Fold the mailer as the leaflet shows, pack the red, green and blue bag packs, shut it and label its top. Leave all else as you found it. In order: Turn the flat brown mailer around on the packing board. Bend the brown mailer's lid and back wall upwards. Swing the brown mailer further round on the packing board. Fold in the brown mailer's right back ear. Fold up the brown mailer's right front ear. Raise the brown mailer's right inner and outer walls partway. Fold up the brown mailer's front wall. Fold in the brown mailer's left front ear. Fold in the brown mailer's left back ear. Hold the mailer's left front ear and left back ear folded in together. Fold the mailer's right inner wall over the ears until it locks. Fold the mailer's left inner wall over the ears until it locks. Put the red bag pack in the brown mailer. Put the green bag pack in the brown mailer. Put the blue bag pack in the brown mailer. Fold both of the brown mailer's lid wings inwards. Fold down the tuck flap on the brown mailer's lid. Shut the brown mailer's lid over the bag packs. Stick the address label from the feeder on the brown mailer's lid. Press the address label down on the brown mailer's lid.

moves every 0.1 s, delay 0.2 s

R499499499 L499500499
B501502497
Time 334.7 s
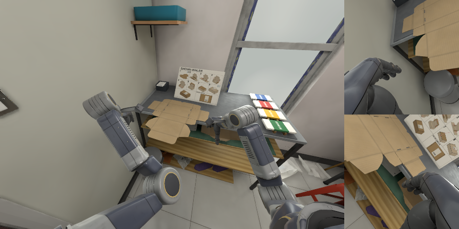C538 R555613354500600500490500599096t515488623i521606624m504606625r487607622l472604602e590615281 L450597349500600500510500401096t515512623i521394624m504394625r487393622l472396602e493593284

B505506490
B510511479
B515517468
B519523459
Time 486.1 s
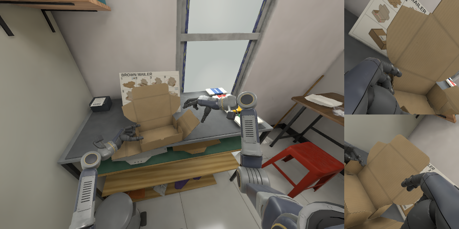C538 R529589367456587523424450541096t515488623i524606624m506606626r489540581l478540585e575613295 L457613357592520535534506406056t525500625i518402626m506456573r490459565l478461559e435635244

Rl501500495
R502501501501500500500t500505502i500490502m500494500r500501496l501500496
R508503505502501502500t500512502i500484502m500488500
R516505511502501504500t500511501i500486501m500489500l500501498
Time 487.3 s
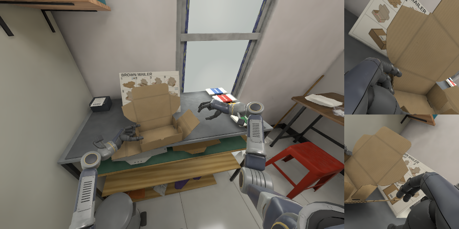C538 R546604380442577529431436534038t515518625i524570626m506572626r490540566l479539560e576614293 L457613357592520535534506406056t525500625i518402626m506456573r490459565l478461559e435635244

R480512495500486499500t500504499i500495499m500497499
R473498494500484499500t500501500i500498500m500499500
R472489493500483500500t500503499i500498499m500498499
R473484493500483500500t501511498i499496499m500495499r500500498l500500498
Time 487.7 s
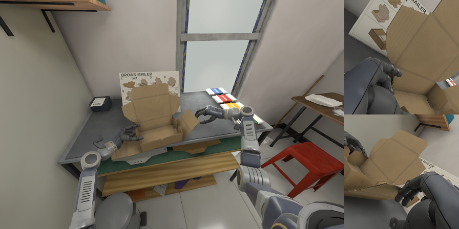C538 R538609378438577518426436521028t515524624i524566625m506567625r490540566l479539560e574611297 L457613357592520535534506406056t525500625i518402626m506456573r490459565l478461559e435635244

R473484494500483500500t500502500i500501500m501500500r500500499l500500499
R472487494500483500500r500500501l500500501
R473491494500483500500i501504501m500503501r500500501l500500501
R476495494500486500500
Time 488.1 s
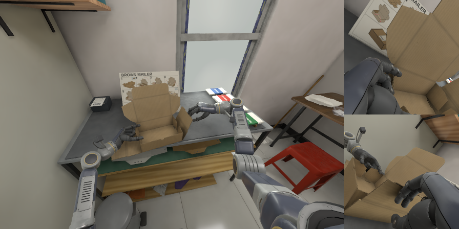C538 R527602375436576501424436501023t515528624i523566625m507566625r490540565l479539559e571602306 L457613357592520535534506406056t525500625i518402626m506456573r490459565l478461559e435635244

R481497495500490500500
R487498496500494500500m500502500
R494499498500497500500
hold
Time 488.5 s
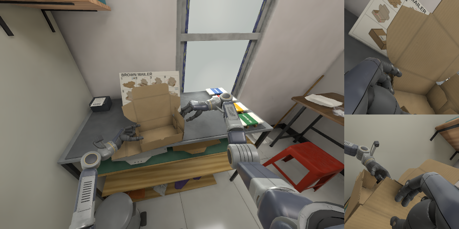C538 R519601373436576491424436489026t515526624i524567626m506567625r490540566l479539560e566596311 L457613357592520535534506406056t525500625i518402626m506456573r490459565l478461559e435635244

hold
L502509498498500500500t490499500i497503500
L503510497497500500500t490494500i497508500m500500498r500500499l501500498
L503511497497501500500m500500497r500500497
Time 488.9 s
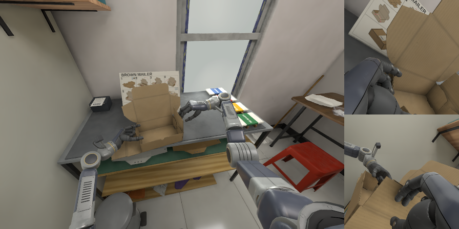C538 R518601372436576490424436488027t515526624i524567626m506568625r490540566l479539560e566595311 L457613357592520535535505406055t525500625i518403626m506456573r490459565l478461559e435635244

L503512498497501499500t490496500i497506500m500500497l501500497
Rm500500501 L502511499497500499500t490496500i497505500m500500497r500500497
R499500500 Lt490497500i497505500m500500497r500500497l500500498
Li497504499m500500497l500500498
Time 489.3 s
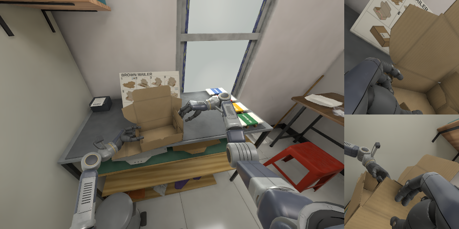C538 R518601373436576490424435488027t515526624i524567626m506568625r490540566l479539560e566595311 L457614356592519535535502406042t526491625i519412627m506456570r490460562l479461556e436635243

Lt490498499i497504499m500500497r500499497l500499498
hold
Rm501500499 Lt491502500l500499499
Lt491504500i497500499r500499501
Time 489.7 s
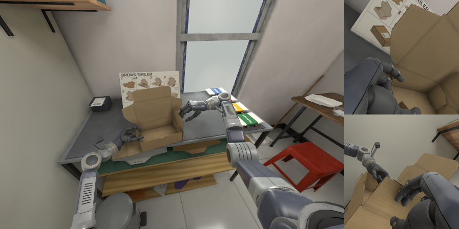C538 R518601373436576490424435488027t515526624i524567626m506568626r490540566l479539560e566595311 L457614356592520535535503406035t524486624i519416626m506456566r490459559l479460553e436635243

R498500499 Lt491506500i497498499m500500502r500500502l500500501
R494500498 Lm500500503r500500503l501501503
R488501497e499505498 Lt491506500i496497500m500500504r500501503
R483503496m499500500 Lm500500503r500501503l500501503
R483507497 Lt491506500m500500503
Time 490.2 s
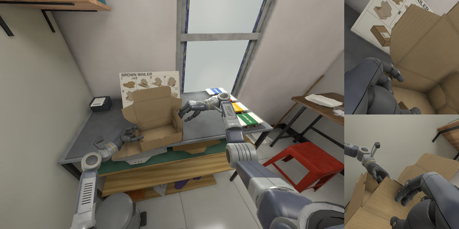C538 R516601372436576490424436488026t515526624i524567626m507567625r490540566l479539560e566596311 L457614356592520535535502406036t524487624i519416626m506456569r490459561l479460556e436635243

R486512499500500499500 Lr500500502
R490516500500500497500i499502500 Lm500500502l500500501
R493519499501500493500 Li497498500
R495519499502499488500 Lt491506500
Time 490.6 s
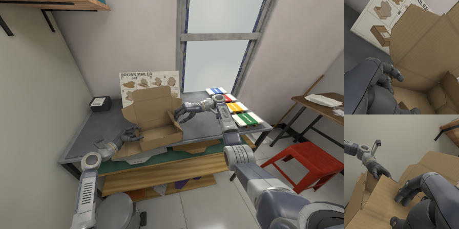C538 R510605371438577490423437488026t515526624i524568626m506567625r490540566l479539560e563598310 L458614356592520535535502406037t524488625i518415626m506457571r490459564l478461557e436635243

R495517499503497484500 Li497498499m500500501l501500501
R495513499504495482500 Lr500500501
R495511499504494481500
R496509498504494481500i501499500
